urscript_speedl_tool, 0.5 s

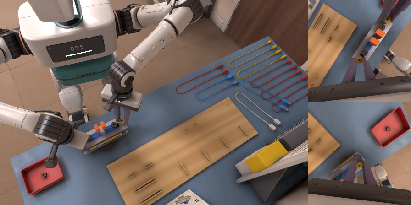R -208 812 240, 5 99 15, -96 0 30, 22. L -61 810 336, -4 99 -15, -96 1 29, 23. Base. Camera 923, 7 89 45, 100 -8 0

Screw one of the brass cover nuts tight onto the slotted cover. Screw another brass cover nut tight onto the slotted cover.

speedl(in_tool([-0.002, 0.008, 0.001, 0.21, 0.00, 1.33]), a=5) # right
rq_move(192) # right
speedl(in_tool([0.004, -0.009, -0.001, -0.21, 0.01, 1.32]), a=5) # left
rq_move(190) # left
set_base([0.000, 0.000, 0.000])
